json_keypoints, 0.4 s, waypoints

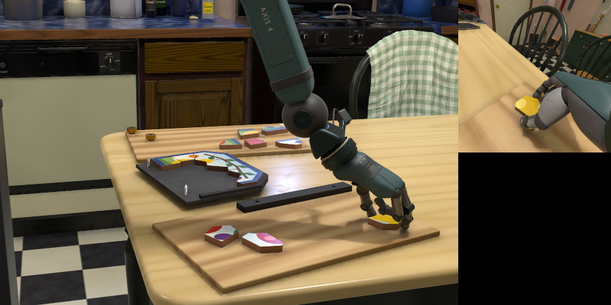R 699 -118 772, 30 32 -90, 72 -69 0, 31, tips 15 15 124, 15 79 125, 6 43 74. Base. Camera 409 -1138 1198, 1 96 -29, 100 0 2
{"arm": {"points": [662.3, -155.9, 879.9, 680.2, -99.9, 772.3, 717.1, -135.2, 772.2], "thumb": [14.9, 15.1, 124.2], "index": [15.1, 78.7, 125.5], "middle": [6.1, 43.5, 73.9]}, "base": [0.0, 0.0, 0.000]}

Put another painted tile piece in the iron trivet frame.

{"arm": {"points": [662.0, -156.2, 880.0, 687.3, -107.2, 772.3, 709.4, -128.3, 772.2], "thumb": [15.5, 24.8, 122.9], "index": [15.6, 66.5, 124.2], "middle": [6.1, 43.4, 72.2]}}
